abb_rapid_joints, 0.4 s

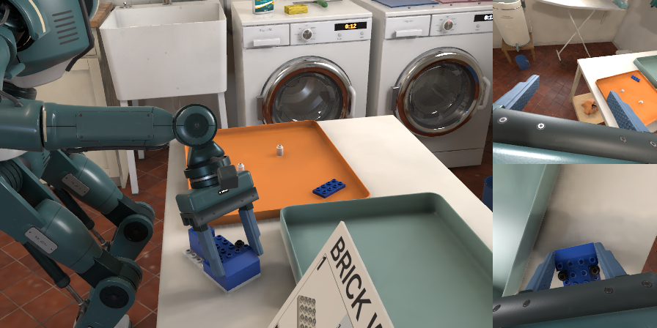R joints 47 74 -55 87 -123 73 69, 477 -557 45, 25 -32 -91, -80 -60 -1, 63. L joints 5 97 25 131 -93 54 30, 441 282 378, 82 -29 -50, -35 -93 -4, 110. Torso joints 341. Base. Camera 494 -1158 510, 1 89 -46, 100 -3 -5
T_ROB_R: MoveAbsJ [46.7,74.3,-54.7,87.3,-122.8,72.6,68.5], vmax, fine, tool0;
T_ROB_R: g_MoveTo 62.7;
T_ROB_L: MoveAbsJ [5.3,96.9,25.2,131.3,-93.0,54.1,30.0], vmax, fine, tool0;
T_ROB_L: g_MoveTo 110.0;
Set_torso [340.6];
Set_base [0.0,0.0,0.0];

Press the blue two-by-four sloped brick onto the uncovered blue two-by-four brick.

T_ROB_R: MoveAbsJ [46.9,74.1,-54.6,87.0,-122.3,73.1,68.0], vmax, fine, tool0;
T_ROB_R: g_MoveTo 77.7;
T_ROB_L: MoveAbsJ [5.4,96.9,25.2,131.3,-93.0,54.1,30.0], vmax, fine, tool0;
